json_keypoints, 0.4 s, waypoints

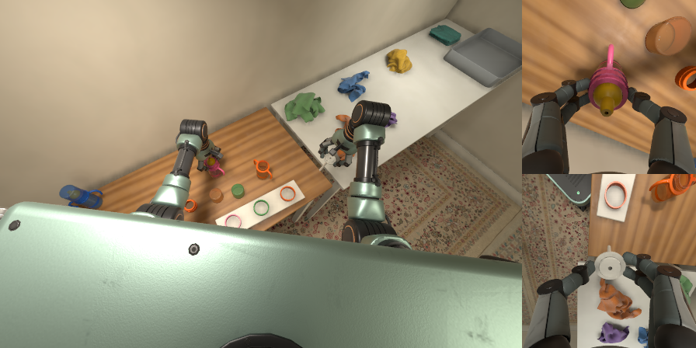R 499 -202 234, 0 13 -99, 64 76 10, 37, tips 0 -27 145, 12 27 147, -12 27 146. L 493 272 107, 3 0 -100, -92 38 -3, 46, tips 0 32 144, 12 -32 145, -12 -31 145. Base. Camera 107 5 875, 42 5 -90, 12 -99 0
{"right": {"points": [499.3, -217.5, 353.2, 481.2, -223.7, 231.4, 517.4, -180.7, 236.9], "thumb": [0.0, -27.0, 145.2], "index": [11.5, 26.7, 146.6], "middle": [-11.5, 26.5, 146.0]}, "left": {"points": [489.5, 272.5, 226.9, 462.6, 285.0, 106.0, 523.7, 259.8, 107.9], "thumb": [0.0, 31.6, 143.9], "index": [11.5, -32.3, 145.3], "middle": [-11.5, -31.0, 145.3]}, "base": [0.0, 0.0, 0.000]}

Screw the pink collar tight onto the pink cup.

{"right": {"points": [501.8, -216.5, 352.8, 488.1, -217.5, 231.8, 514.9, -185.5, 235.8], "thumb": [0.0, -14.3, 141.7], "index": [11.5, 16.4, 144.1], "middle": [-11.5, 16.6, 143.2]}, "left": {"points": [487.2, 271.9, 206.2, 479.8, 296.5, 86.2, 492.8, 246.8, 86.2], "thumb": [0.0, -5.9, 127.8], "index": [11.5, -0.7, 136.0], "middle": [-11.5, -0.6, 135.8]}, "base": [0.0, -0.1, 0.000]}
